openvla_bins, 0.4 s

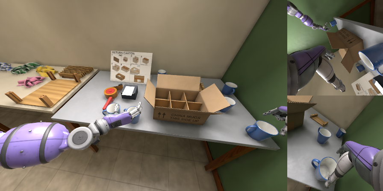R 663 140 489, 0 75 66, 22 -64 73, 71, tips 15 -12 123, 15 104 124, 6 44 75, -10 40 67. L -76 55 475, 14 -58 81, -99 -8 12, 96, tips 15 11 123, 22 -105 124, 4 -105 125, -12 -106 122. Base. Head 7 41. Camera 1340, 0 -75 -66

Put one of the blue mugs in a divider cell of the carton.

128 150 147 128 128 128 189 128 128 128 128 128 128 128 128 128 128 128 128 128 128 128 128 128 128 255 128 128 128 128 128 128 128 128 128 128 128 128 128 128 128 128 128
